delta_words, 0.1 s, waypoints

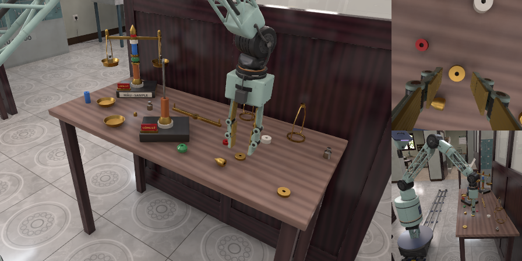R 163 547 863, -1 100 0, 83 1 -56, 58. Base. Camera 1365, 1 50 86, 100 -2 0

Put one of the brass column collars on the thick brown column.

R left 1 down 5 tipright 1 open 1 B500500500
